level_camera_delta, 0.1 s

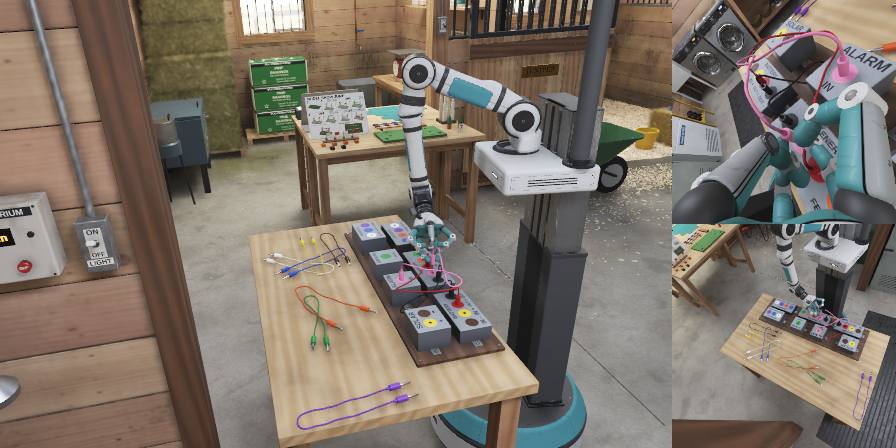R 269 780 1411, 3 52 -85, -4 85 52, 29, tips 0 28 100, 26 -8 108, 13 15 148, -14 15 148, -26 -8 108. Base. Camera 891, -2 42 91, 100 5 0

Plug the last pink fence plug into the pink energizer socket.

R501502499500500500485t500500500i500500500m496499499r505499499l500500500 B500500500
